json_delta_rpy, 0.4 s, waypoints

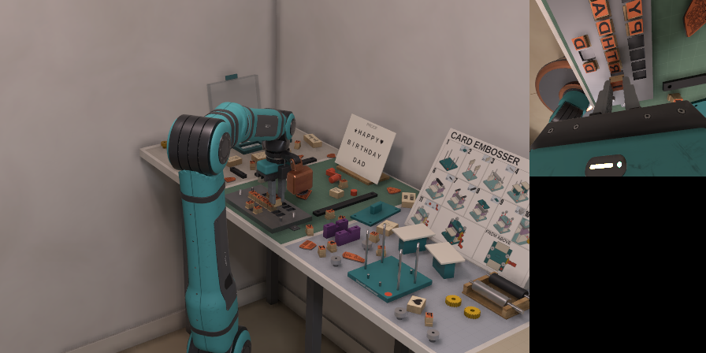R 493 114 860, 0 0 -100, 93 -36 0, 19. Camera -1311 -1061 1904, 75 51 -41, 56 -83 0

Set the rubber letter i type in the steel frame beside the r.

{"arm": {"position": {"x": -0.6, "y": 0.0, "z": -8.0}, "rotation": {"roll": -0.1, "pitch": 0.0, "yaw": 0.4}, "grip": 0.00}}
